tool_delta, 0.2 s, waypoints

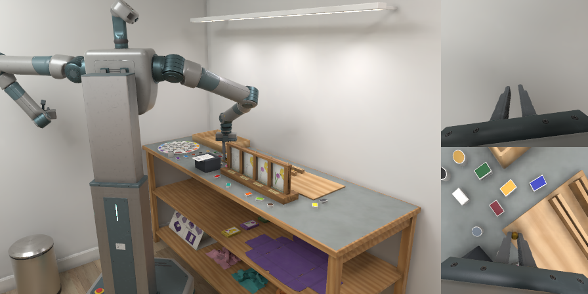R 24 751 2183, 0 100 0, 99 0 -16, 17. L -1057 416 2169, -36 -4 93, 93 1 36, 22. Base. Camera 774, -1 30 96, 100 2 0

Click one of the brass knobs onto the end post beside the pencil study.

R490502470499501500483 L500500500500499500500 B500500500
